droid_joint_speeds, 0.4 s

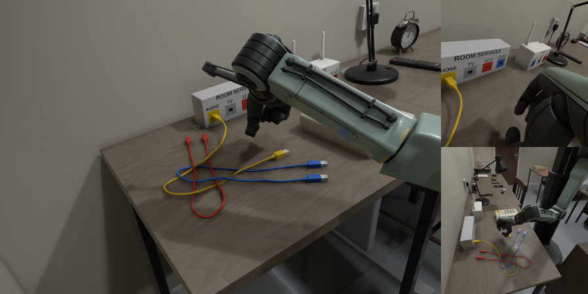R joints 51 10 105 -42 -95 84, 296 -492 816, 13 -29 -95, -77 -63 9, 11, tips 22 35 129, 23 78 130, 8 52 89, -14 49 79. Torso joints 588. Base. Camera 542 133 1172, -20 -84 -51, -95 29 -11

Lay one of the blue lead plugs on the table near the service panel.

[-0.06, -0.61, 0.77, 0.19, -0.09, -0.73, 0.90, 0.000, 0.000, 0.000, 0.000, 0.000, 0.000, 0.000, 0.000, 0.000, 0.000, 0.000, 0.000, 0.000, 0.000, 0.000, 0.000]
